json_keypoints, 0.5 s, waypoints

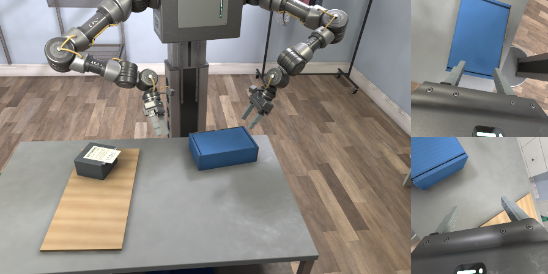R 424 -251 144, 61 13 -78, 75 -41 52, 95. L 442 100 145, -2 -50 -87, -100 4 0, 64. Base. Camera 1484 -459 876, -77 28 -57, 32 95 4
{"right": {"points": [350.8, -267.0, 237.1, 381.4, -228.0, 113.7, 467.3, -274.4, 173.6]}, "left": {"points": [444.4, 160.3, 248.8, 400.3, 102.0, 144.8, 484.1, 98.7, 145.0]}, "base": [0.0, 0.0, 0.000]}

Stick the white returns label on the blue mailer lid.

{"right": {"points": [333.1, -281.8, 233.2, 385.8, -252.7, 114.7, 456.0, -305.3, 188.3]}, "left": {"points": [457.0, 178.9, 253.5, 413.0, 120.6, 149.4, 496.8, 117.3, 149.6]}, "base": [0.1, 0.0, 0.000]}
